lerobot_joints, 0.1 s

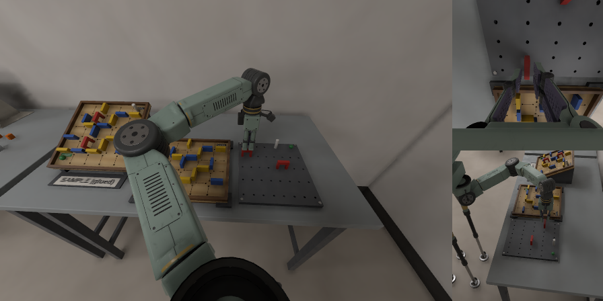R joints -42 102 78 94 76 100 34, 740 -57 86, 0 0 -100, -100 -2 0, 22. Torso joints 578. Base. Camera 240 5 495, 74 4 -67, 6 -100 0
{"j1.pos": -42.3, "j2.pos": 102.2, "j3.pos": 78.5, "j4.pos": 94.3, "j5.pos": 76.5, "j6.pos": 100.3, "j7.pos": 34.4, "grip.pos": 18, "t1.pos": 578.2, "forward.pos": 0.0, "left.pos": 0.0, "turn_left.pos": 0.0}

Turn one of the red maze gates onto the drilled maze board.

{"j1.pos": -42.0, "j2.pos": 102.0, "j3.pos": 78.7, "j4.pos": 94.2, "j5.pos": 76.8, "j6.pos": 100.1, "j7.pos": 35.0, "grip.pos": 18, "t1.pos": 578.2, "forward.pos": -0.1, "left.pos": -0.2, "turn_left.pos": 0.0}
